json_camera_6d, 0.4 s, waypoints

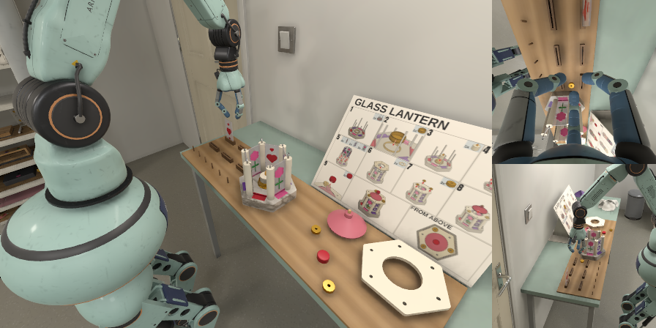R -43 -183 828, 8 81 58, 100 -10 0, 30, tips 0 -23 146, 20 12 147, -20 12 147. Base. Camera 513, -7 -81 -58
{"arm": {"position": [-0.043, -0.183, 0.828], "rotation": [-0.059, -0.574, 0.817, 0.995, -0.097, 0.004], "gripper": 0.030, "thumb": [0.000, -0.023, 0.146], "index": [0.020, 0.012, 0.147], "middle": [-0.020, 0.012, 0.147]}, "base": [0.000, 0.000, 0.000]}

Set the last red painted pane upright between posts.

{"arm": {"position": [-0.074, -0.202, 0.930], "rotation": [-0.536, -0.459, 0.709, 0.842, -0.358, 0.405], "gripper": 0.030, "thumb": [0.000, -0.023, 0.146], "index": [0.020, 0.012, 0.147], "middle": [-0.020, 0.012, 0.147]}, "base": [0.000, 0.000, 0.000]}
